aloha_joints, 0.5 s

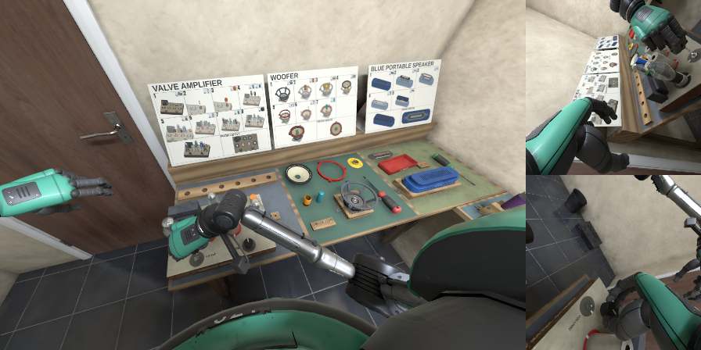R joints 16 12 -50 117 37 -75 -51, 306 117 125, 32 12 -94, -24 97 4, 19, tips 16 30 124, 24 64 125, 7 64 125, -10 43 56, -22 42 51. L joints -11 50 23 115 93 -66 -77, 437 330 241, 53 -7 -85, -26 93 -24, 60, tips 15 -9 125, 23 -84 125, 7 -84 125, -10 -40 66, -21 -38 59. Torso joints 365. Base. Head -14 46. Camera 89 -17 603, 66 -17 -73, -25 -97 1
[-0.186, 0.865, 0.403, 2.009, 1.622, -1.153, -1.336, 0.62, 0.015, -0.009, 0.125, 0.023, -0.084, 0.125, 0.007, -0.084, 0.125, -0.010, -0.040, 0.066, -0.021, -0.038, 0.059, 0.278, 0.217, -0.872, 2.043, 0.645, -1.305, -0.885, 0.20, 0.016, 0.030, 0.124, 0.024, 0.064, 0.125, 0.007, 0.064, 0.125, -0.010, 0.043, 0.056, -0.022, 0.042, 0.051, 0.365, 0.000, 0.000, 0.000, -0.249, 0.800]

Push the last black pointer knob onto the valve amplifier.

[-0.187, 0.865, 0.402, 2.011, 1.621, -1.153, -1.334, 0.62, 0.015, -0.009, 0.125, 0.024, -0.084, 0.125, 0.006, -0.084, 0.125, -0.010, -0.040, 0.066, -0.021, -0.039, 0.059, 0.261, 0.218, -0.892, 2.036, 0.630, -1.281, -0.891, 0.04, 0.018, 0.057, 0.113, 0.022, 0.049, 0.120, 0.006, 0.051, 0.120, -0.010, 0.043, 0.056, -0.021, 0.042, 0.051, 0.365, 0.000, 0.000, 0.000, -0.250, 0.798]
